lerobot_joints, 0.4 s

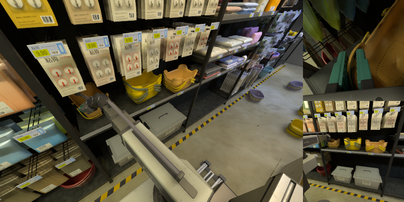R joints -8 78 82 45 -49 -70, 708 196 1070, 57 63 -53, 80 -57 19, 13. Torso joints 698. Base. Head -34 41. Camera 24 122 1587, 63 -43 -65, -56 -83 0
{"j1.pos": -8.3, "j2.pos": 78.2, "j3.pos": 81.9, "j4.pos": 45.3, "j5.pos": -49.3, "j6.pos": -70.0, "grip.pos": 14, "t1.pos": 697.7, "forward.pos": 0.0, "left.pos": 0.0, "turn_left.pos": 0.0, "pan.pos": -34.4, "tilt.pos": 40.8}

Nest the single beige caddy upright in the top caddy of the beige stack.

{"j1.pos": -2.6, "j2.pos": 76.6, "j3.pos": 80.3, "j4.pos": 52.9, "j5.pos": -62.0, "j6.pos": -82.6, "grip.pos": 0, "t1.pos": 697.5, "forward.pos": 0.0, "left.pos": 0.0, "turn_left.pos": 0.0, "pan.pos": -34.4, "tilt.pos": 40.8}
